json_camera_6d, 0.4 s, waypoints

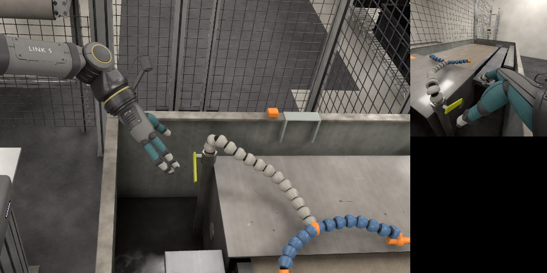R -69 24 916, 59 54 60, 19 63 -75, 81, tips 14 -11 103, 18 89 104, 3 90 105. Camera 1683, 10 -73 -67
{"arm": {"position": [-0.069, 0.024, 0.916], "rotation": [0.786, -0.556, -0.271, 0.190, 0.634, -0.750], "gripper": 0.081, "thumb": [0.014, -0.011, 0.103], "index": [0.018, 0.089, 0.104], "middle": [0.003, 0.090, 0.105]}}

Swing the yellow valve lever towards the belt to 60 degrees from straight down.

{"arm": {"position": [-0.086, -0.039, 0.885], "rotation": [0.788, -0.553, -0.269, 0.189, 0.634, -0.750], "gripper": 0.081, "thumb": [0.013, -0.010, 0.103], "index": [0.018, 0.089, 0.105], "middle": [0.003, 0.090, 0.105]}}
